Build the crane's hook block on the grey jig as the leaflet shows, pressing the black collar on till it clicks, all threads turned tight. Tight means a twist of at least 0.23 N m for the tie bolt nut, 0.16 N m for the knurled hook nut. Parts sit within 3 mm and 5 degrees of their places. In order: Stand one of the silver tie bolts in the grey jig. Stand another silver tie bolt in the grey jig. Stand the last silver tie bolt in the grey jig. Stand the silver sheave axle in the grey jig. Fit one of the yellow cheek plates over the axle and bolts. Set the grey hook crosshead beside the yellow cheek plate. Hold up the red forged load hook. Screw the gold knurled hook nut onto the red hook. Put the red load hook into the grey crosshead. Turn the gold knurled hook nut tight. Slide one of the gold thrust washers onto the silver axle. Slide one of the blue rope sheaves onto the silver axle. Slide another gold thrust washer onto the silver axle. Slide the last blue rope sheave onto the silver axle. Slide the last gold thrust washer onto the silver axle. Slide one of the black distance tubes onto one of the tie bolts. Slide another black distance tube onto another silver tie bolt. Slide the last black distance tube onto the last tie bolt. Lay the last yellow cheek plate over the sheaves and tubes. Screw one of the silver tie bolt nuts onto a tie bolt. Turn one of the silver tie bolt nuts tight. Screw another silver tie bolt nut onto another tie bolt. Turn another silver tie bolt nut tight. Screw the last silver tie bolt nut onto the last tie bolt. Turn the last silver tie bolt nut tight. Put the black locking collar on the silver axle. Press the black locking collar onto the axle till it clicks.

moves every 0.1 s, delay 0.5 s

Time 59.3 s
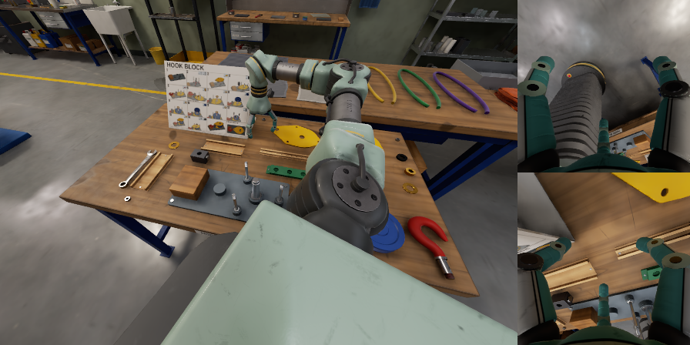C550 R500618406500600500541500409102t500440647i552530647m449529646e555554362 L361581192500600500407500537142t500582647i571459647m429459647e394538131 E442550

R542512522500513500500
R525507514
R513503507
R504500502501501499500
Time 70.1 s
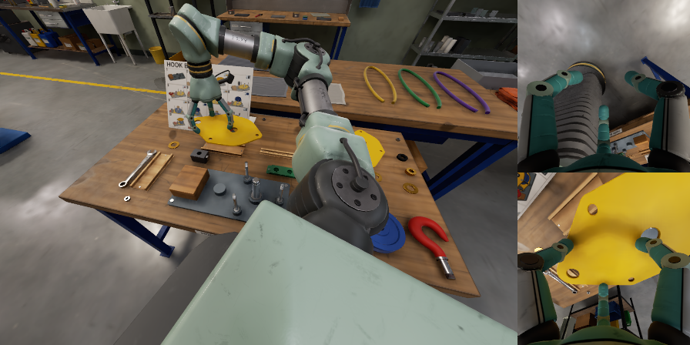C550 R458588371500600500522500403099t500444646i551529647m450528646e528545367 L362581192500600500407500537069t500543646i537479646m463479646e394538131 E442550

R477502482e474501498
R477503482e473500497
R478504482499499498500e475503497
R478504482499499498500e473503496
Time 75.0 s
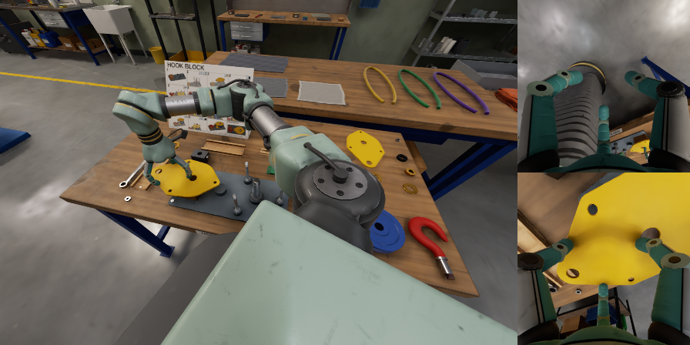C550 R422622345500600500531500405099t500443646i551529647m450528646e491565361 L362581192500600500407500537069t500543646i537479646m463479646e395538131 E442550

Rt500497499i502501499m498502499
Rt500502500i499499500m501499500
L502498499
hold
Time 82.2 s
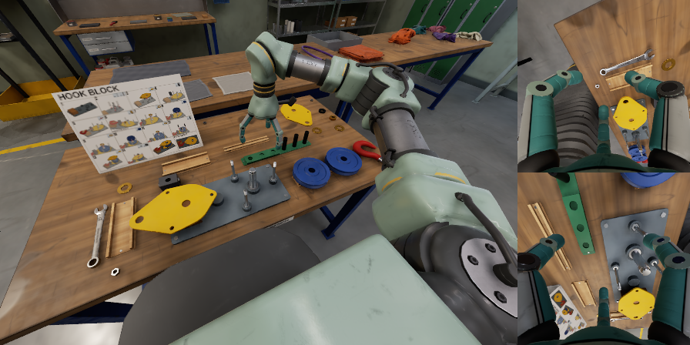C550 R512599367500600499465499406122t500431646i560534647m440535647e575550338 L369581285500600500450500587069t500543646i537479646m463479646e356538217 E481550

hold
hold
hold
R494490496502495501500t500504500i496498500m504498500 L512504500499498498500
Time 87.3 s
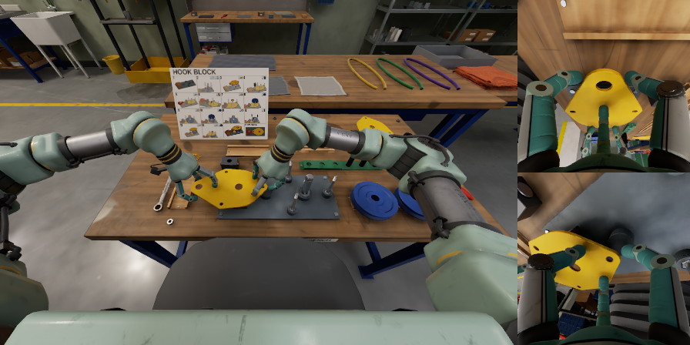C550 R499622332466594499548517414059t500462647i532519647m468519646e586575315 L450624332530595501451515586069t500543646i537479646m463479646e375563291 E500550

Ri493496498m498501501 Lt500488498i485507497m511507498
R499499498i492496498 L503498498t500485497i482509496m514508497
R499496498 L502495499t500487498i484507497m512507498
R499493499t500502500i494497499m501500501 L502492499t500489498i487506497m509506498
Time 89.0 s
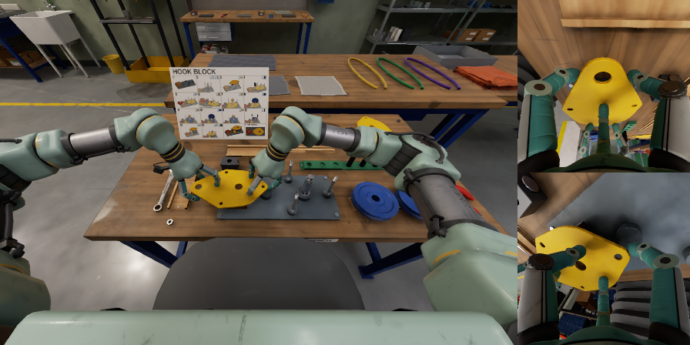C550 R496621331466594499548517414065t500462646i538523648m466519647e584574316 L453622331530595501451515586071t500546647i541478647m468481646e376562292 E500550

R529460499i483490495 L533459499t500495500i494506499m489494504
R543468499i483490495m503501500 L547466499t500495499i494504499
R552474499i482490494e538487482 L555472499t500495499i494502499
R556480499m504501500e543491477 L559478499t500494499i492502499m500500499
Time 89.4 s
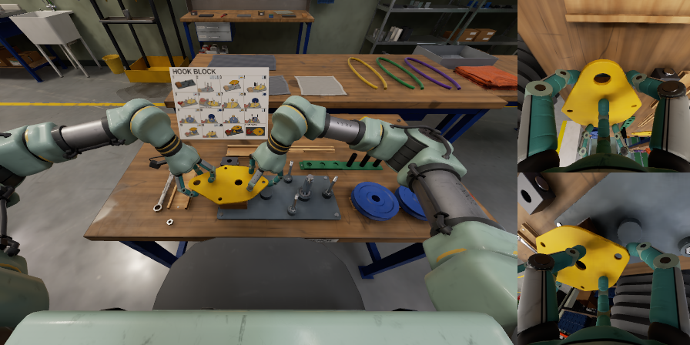C550 R496613331465594499548517414064t500462646i538522648m466519646e584570316 L453615331530595501451515586059t500544646i539478647m480488642e376560292 E500550

R558484498i482490494m505502500 L560483499t500490499i488505498m505503499
R558489498i481490494 L561487499t500486498i482508496m510506497
R558492498 L561490499t500484497i480510495m511506497
R558495498i480489494m506502500 L561493498t500487498i484508496m504502499
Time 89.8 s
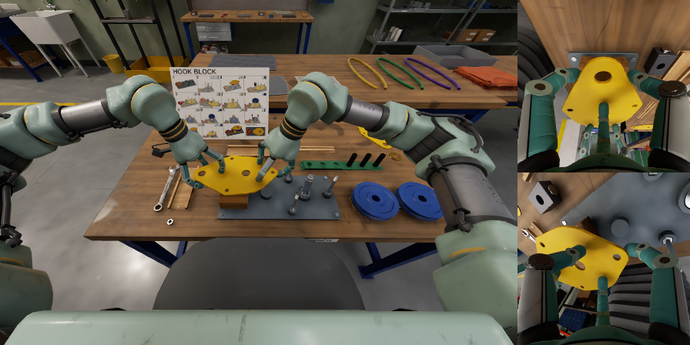C550 R505602332465594499548517414063t500462646i537521647m465518646e591563315 L462604332530595501451515586070t500547647i541479647m469482646e381554297 E500550

R557497499 L561495498t500491498i488506497m496497501
R557501499i479489494m507503500 L561499498t500493499i491505498m492495503
R555506499 L559504499t500495499i493505498m490494502
R546512498i479489494m508503500 L550510499499501500500t500495500i493503499m493496502
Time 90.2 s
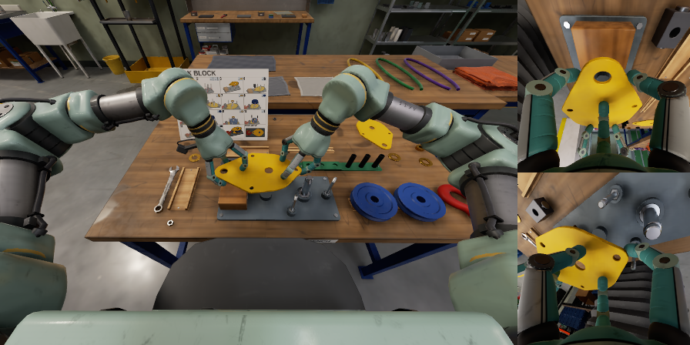C550 R523600332465594499547517414063t500462646i536520647m465518646e604562307 L479602332530595501451514586065t500545647i541479647m474485644e394552308 E500550

R535516498501500498500i479488493 L539514499m498499500
R520512498m509503500 L524510499t500491499i487505498m505503499
R508506499 L512504499t500485497i480509495m512507496
R501500499i479488493 Lt500480496i473512492m517510494
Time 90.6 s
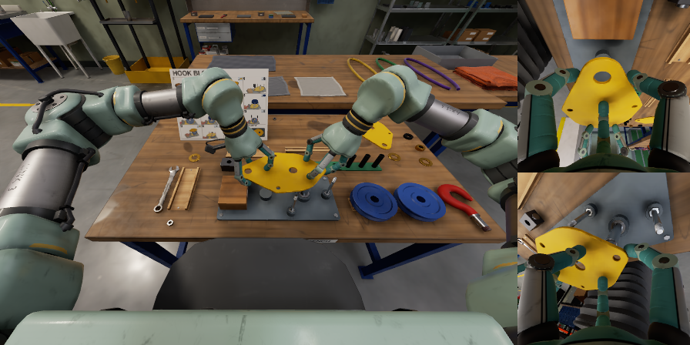C550 R541600332465594499547517413062t500462646i535520647m465518647e617561296 L497602332530595501451514586067t500546647i541478647m472483645e409552316 E500550

Ri478488493m509503499 Lt500483496i476511493m511506496
Rm509503499 L502494498t500488498i482509496m500500501
Ri477487492m509503499 Lt500491499i487508497m490494504
R497497498502500499500i476487492 L502494498501501500500t500495500i491506498m486492505
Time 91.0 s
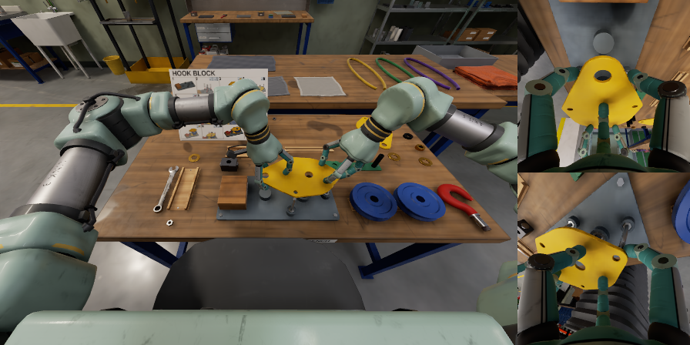C550 R552605332465594499547516413062t500462646i535520647m465518647e624562287 L509608332529596500451515586070t500546647i542479648m470483645e421555320 E500550

R496498498504500500500m509503499 L501493499502501501500t500496499i493505498
R496498497505500501500i475488491 L500493499503501501500t500496499i493503498
R496498497506500501500m510504499 L500492499504501502500
R497500497505500501500i475488491 L500494499504501502500t500492499i487504498m503502499
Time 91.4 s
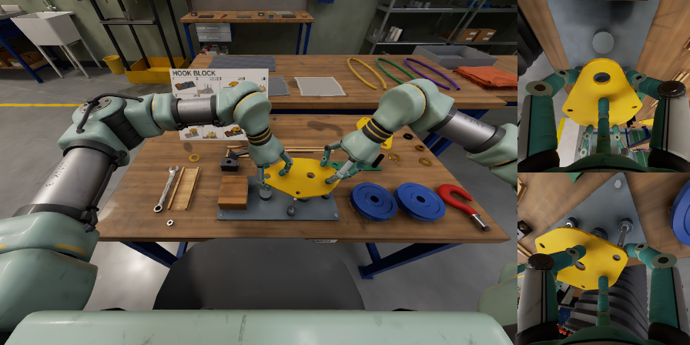C550 R553606332465594499547516413062t500462646i536520647m466519647e625562286 L509608332530596500451515586059t500544646i540477647m481489642e423556320 E500550

R497503497 L500498499t500487498i479509496m509506497
R498507498i490494495m499500500 L499506499t500500501i500499501m494497501
R500511500i497498498m499500500 L499510500t500504501
R499511500i501500500m498499500 L499509500
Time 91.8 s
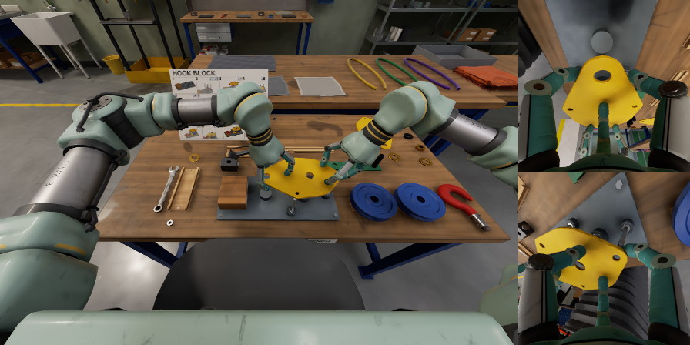C550 R553606332464593501546519413061t500462646i535519647m466518647e626563285 L509608332529596502452512587071t500547647i543478647m469482646e423556320 E500550

Ri503502501m498499500
R499499499500500500500i506503503m498499501 L499499499
Ri509505504
Ri512507505
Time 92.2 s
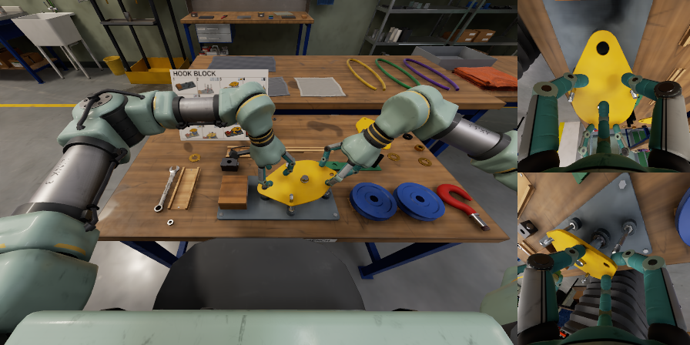C550 R553607332462593505546523414046t500462646i517510641m471521646e627564284 L510608333527596505452509587057t500539646i531482646m470483646e424554322 E500550

Ri514508505
Ri516509506
Ri518510505
Ri519510505
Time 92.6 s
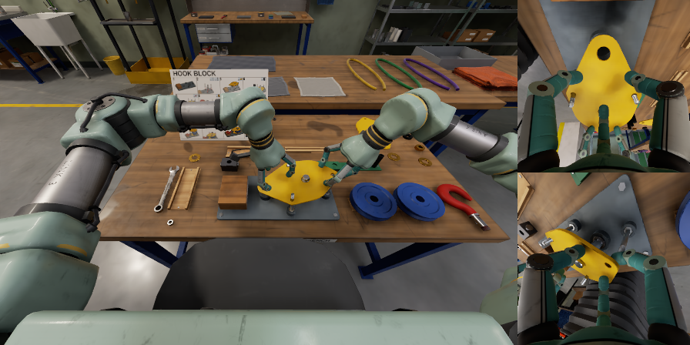C550 R553608332462593505546523414049t500461646i518511641m468519646e627565284 L510610333527596505452509587069t500543646i537479647m463479647e424556321 E500550

R499504499i520511505 L499497500
R498505498498500499500i520511505 L498494500
R497503498498501499500i513508502 L497491500
R497496497t500501501i503502500 L497487499
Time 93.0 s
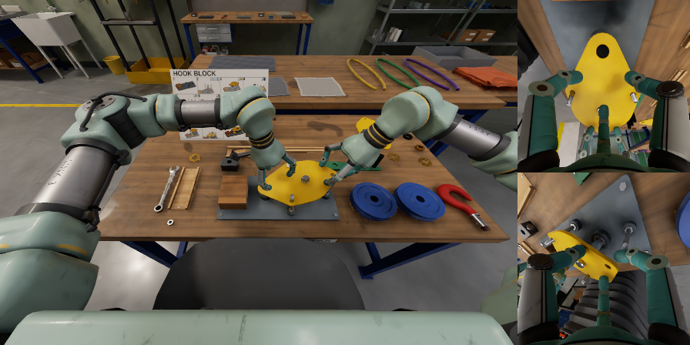C550 R553607333462593506546524414052t500462646i522513643m467519647e627564284 L510609333527596505452509587069t500543646i537479647m463479647e424555322 E500550

R498494497i500500499 L497488498
Ri498499499
Ri495497499
Ri494497499
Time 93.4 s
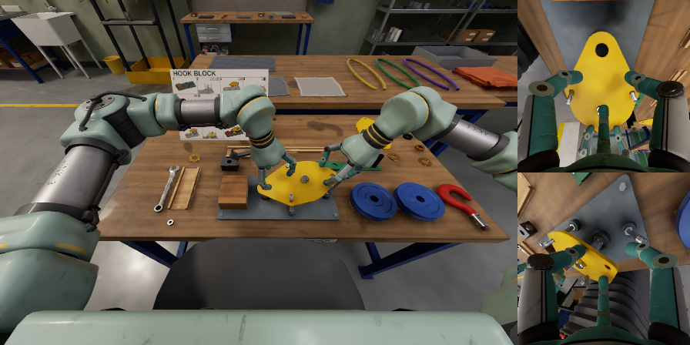C550 R553607332463593505546523414065t500462646i539522649m467518647e627564284 L510609333527596505452509587069t500543646i537479647m463479647e424555321 E500550

R499498499t500502499i495497499
hold
hold
hold
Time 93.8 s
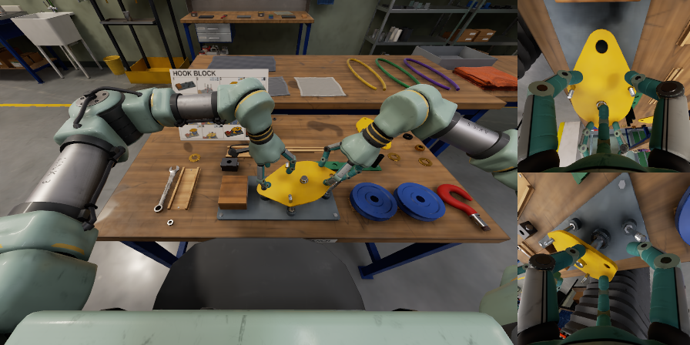C550 R552606332464593505546522414065t500461647i539523648m467519647e627564285 L509606333527596505452509587069t500543646i537479647m463479647e424553321 E500550

hold
L498499498
hold
hold
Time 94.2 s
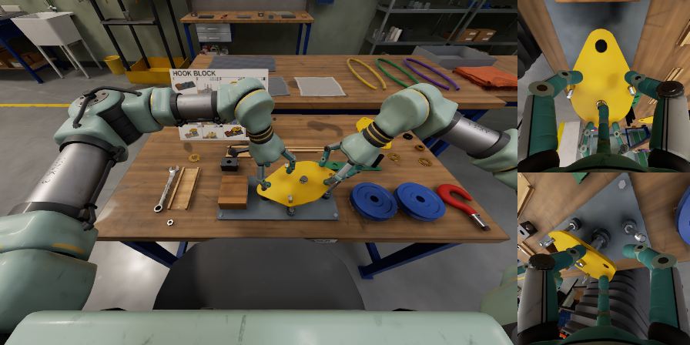C550 R552606332464593505545522414060t500462647i534520647m467519647e626564285 L509606333527596505452509587069t500543646i537479647m463479647e424553321 E500550

Rm500501499
Rt500500499
hold
hold
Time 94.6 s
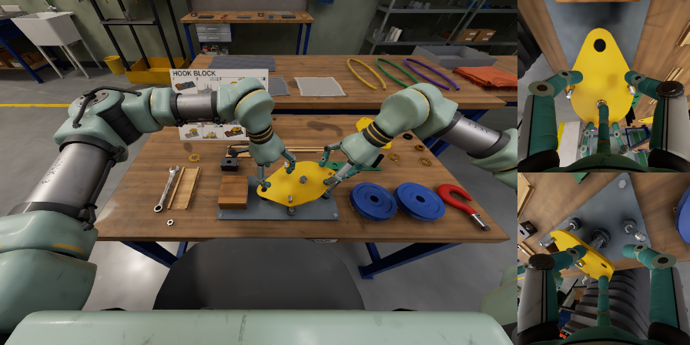C550 R552606332464593504545522414060t500463647i534519647m467519647e626564285 L509606332527596505452509587069t500543646i537479647m463479647e424553321 E500550

Rm501500500
Rt500500501
L500499499500501498500t500494500i495503500m506503500
L503500499500501495500t500488500i489506500m511506500
Rm501500501 L507501499500501492500t500488500i489506500m511506500
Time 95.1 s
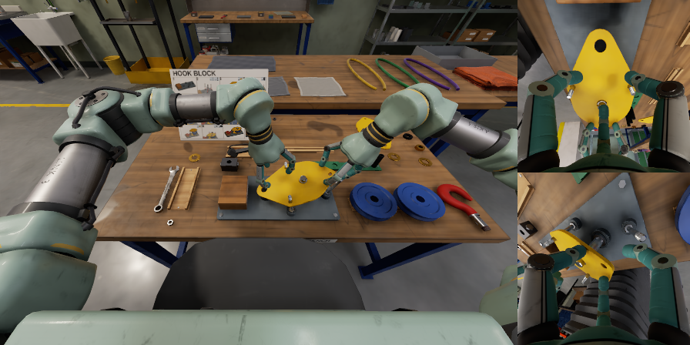C550 R552606332464593504545522414060t500463646i534519647m467519646e626564285 L509606332527596505452509587069t500543646i537479647m463479647e423553321 E500550

L510502498500500489500t500488500i489507500m511507500
L511503498499500488500t500488500i489507499m511507499
L512503498499500488500t500488500i489507499m512507499
L512503498500500488500t500493500i493504499m506503499
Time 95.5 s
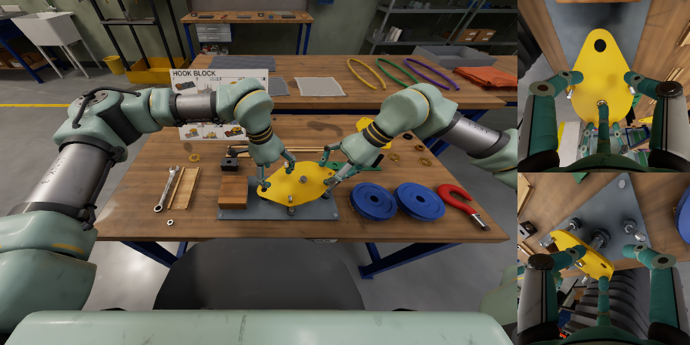C550 R552606332464593504545522414060t500462647i534519647m467519646e626564285 L509606332528596505453509588063t500539647i535480647m466480647e423553321 E500550

L511503498500500488500t500487494i483509491m517509491
L511503498500500488500t500496500i497502500m504502500
L511504498500500487500i499500502
L512504498500500487500t500492496i490506495m510506495
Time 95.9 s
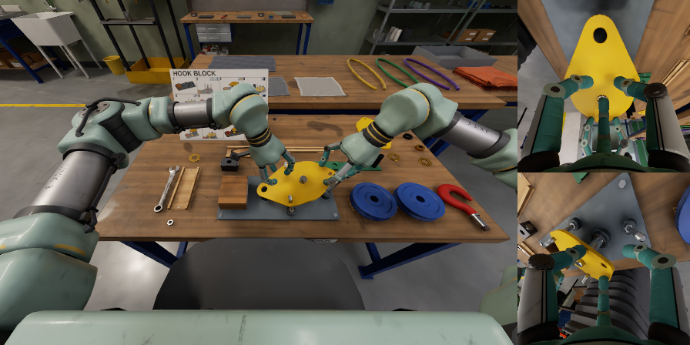C550 R552606332464593504545522414060t500462647i534519647m467519647e626564285 L513607332538592504454515588031t500523647i521488647m480489647e421558320 E500550

L512503498500500487500t500501501i502499502m498499502
Rt500499500 L512503498499501488500i503498502
L512503498499501488500t500505503
Rm500501499 L511504498499500488500m497498501
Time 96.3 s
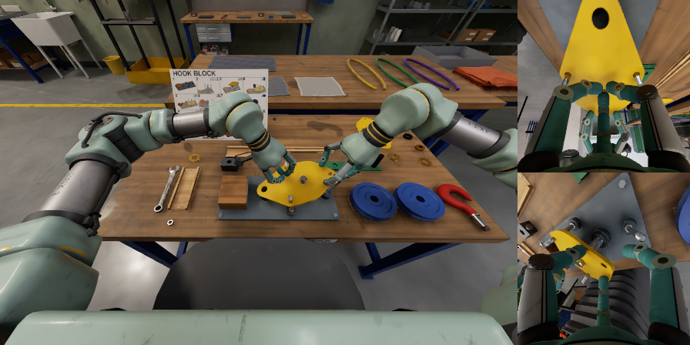C550 R552606332464593504545522414060t500462647i534519647m467519647e626564285 L517608332549587504457521588008t500513645i510494644m491495644e419565319 E500550

L511503498500500488500
L510503498500500489500
Rt500501500 L507501499500500492500
Rm501500500
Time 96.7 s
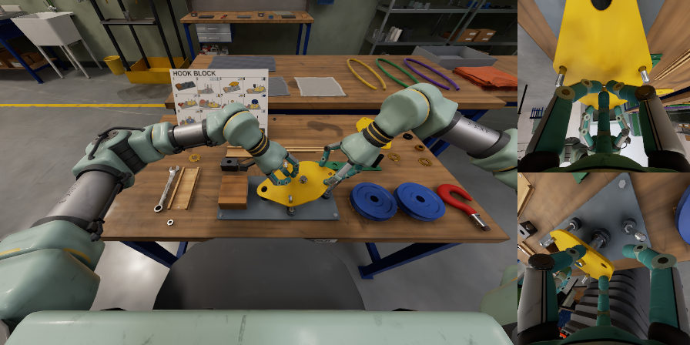C550 R552606332464593504545522414060t500462647i534519647m467519647e626564285 L521609332561579503460527588010t500514646i511494646m489494646e417574318 E500550

L501499499
hold
hold
L501499499
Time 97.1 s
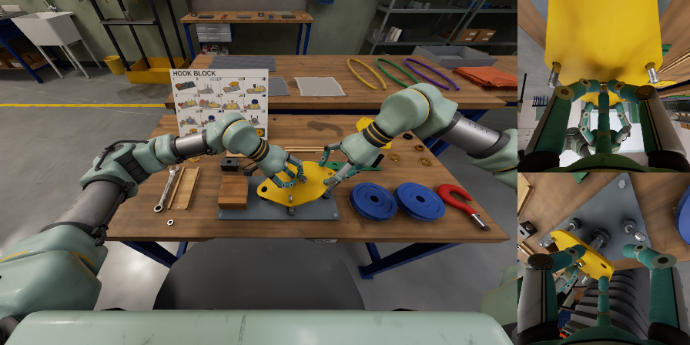C550 R552606332464593504545522414061t500461647i534519647m467519646e627564285 L525610331570571503464532588013t500515647i512493646m487493646e417581315 E500550

Rm502500501 L502499499
L504499498
L504498498
L504498498
L504498499
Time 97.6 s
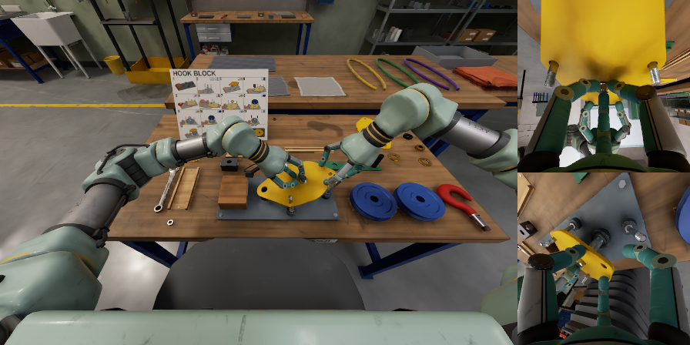C550 R552606332464593504545522414061t500462647i534519647m467519646e626564285 L526610332572569503465533588013t500515647i512493646m487493646e417584315 E500550

L505499499
Rt500501499 L505499498
Rm501500499
hold
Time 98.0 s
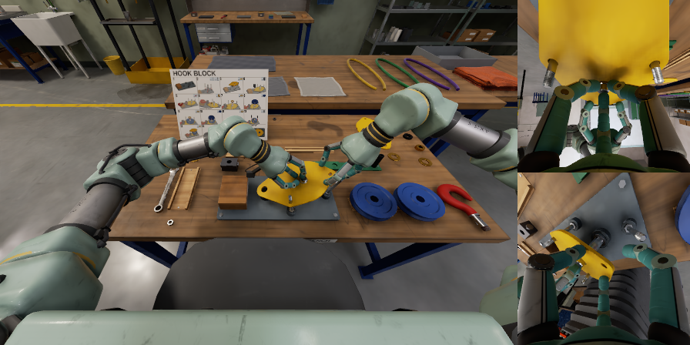C550 R552606332464593504545522414061t500462647i534519647m467519647e626564285 L527610331572569503465533588013t500515647i512493646m487493646e418584315 E500550

R499498499
R499496499
R499495499t500500501
R499494499
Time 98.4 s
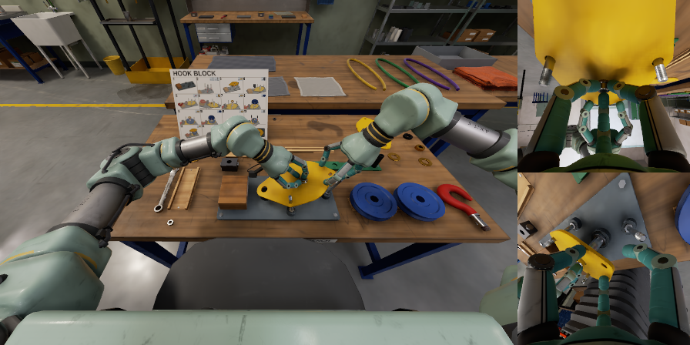C550 R552606332464593504545522414061t500462647i534519647m467519647e626564285 L529610331572569503465533588013t500515647i512493646m487493646e419584315 E500550

R499494499
R499493499m499500500
R499493499
R499494499
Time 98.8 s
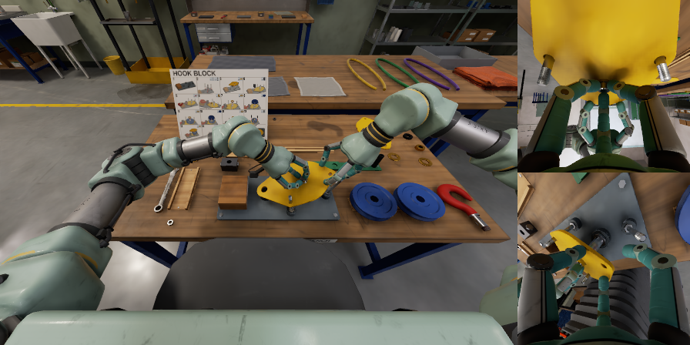C550 R552606332464593504545522414060t500462646i534519647m467519646e626564285 L529610331572569503465533588013t500515647i512493646m487493646e420584316 E500550

hold
R499497499 Li499501500
hold
hold
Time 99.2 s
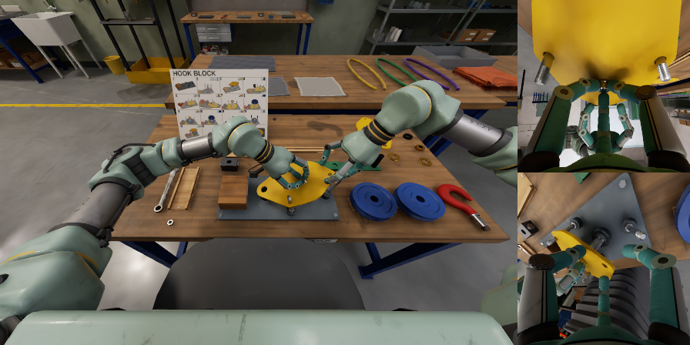C550 R552604332464593504545522414060t500462647i534519647m468519646e626563285 L529610331572569503465533588014t500515647i513492647m487493646e420584316 E500550

hold
hold
R498498499
hold
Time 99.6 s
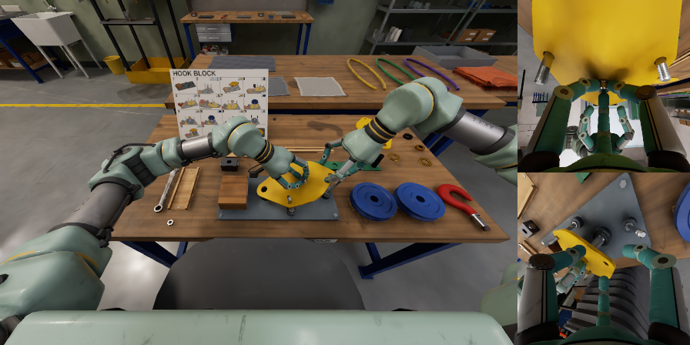C550 R552603332464593504545522414060t500462647i534519647m467519646e626562285 L529610331572569503465533588014t500515647i513493647m487493646e420584316 E500550

hold
Li498500500
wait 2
R503496499499499501500t500509500i493496500m507496500 Li498500499
R507494500498499503500t500513500i490494500m510494500
R514494501497499504500t500513500i490494500m510494500
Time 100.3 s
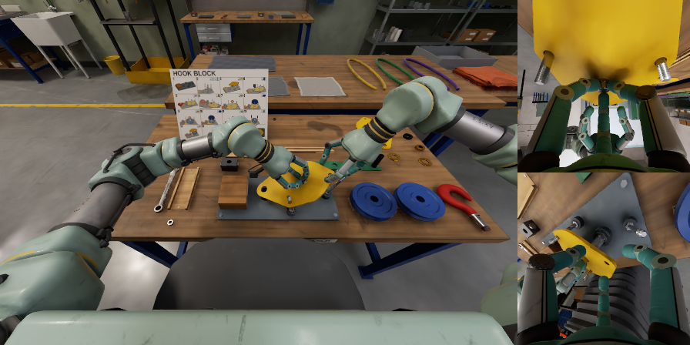C550 R552603332464593504545522414060t500462647i534519647m467519646e626562285 L529610331572569503465533588014t500515647i513493647m487493646e420584316 E500550

R518496502497500505500t500506500i490494500m510494500
R521500502496500506500t500506500i496497500m504498500
R523502503496499507500i495497500m504498500
R524505503495499507500t500504498i495498498m504498498
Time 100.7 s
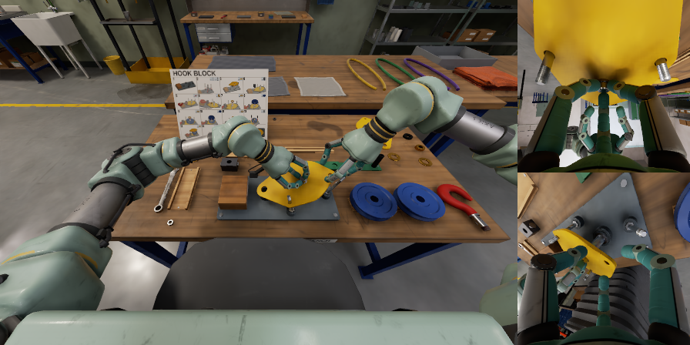C550 R552603332463593504546522414052t500467647i530518647m470518646e626562285 L529610331572569503465533588013t500515647i513493647m487493646e420584316 E500550

R524507504495499507500t500506497i491495497m508495497 Lt500499500
R523509503495499507500t500506498i492495497m508495497 Li497501499
R520510502495499506500t500498501i501500501m499500501
R515512501496499505500t500502500i496498499m503498499 Lt500498500
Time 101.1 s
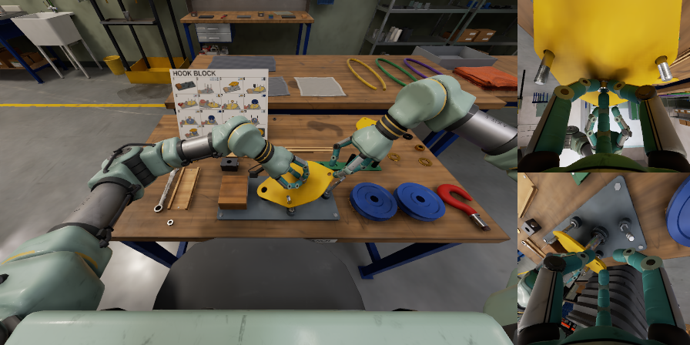C550 R558602333458591500545521413030t500478647i521512647m480512646e628562282 L529610331572570503465533588014t500515647i513493647m487493646e420584316 E500550

R508513500497500504500t500496502i504503503m496502503
R501515499i504502502m497502502 Lt500498499
R496517498 Li496501498
R493518497i502501500
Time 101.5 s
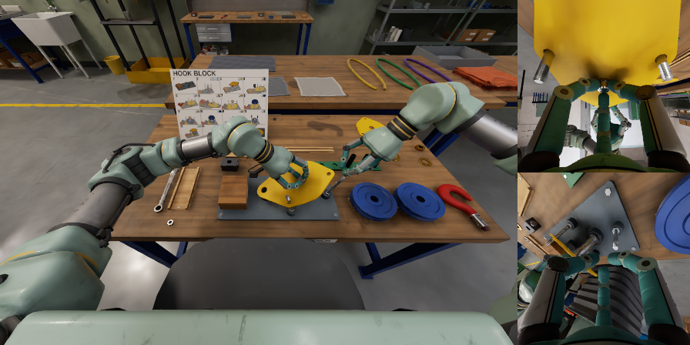C550 R565604334451587495544519413014t500485645i513507644m487508644e631563278 L529610331572570503465533588014t500515647i514492647m488493646e420584316 E500550

R492518497
R493513498 Li496502498
L501498499
Li495502498
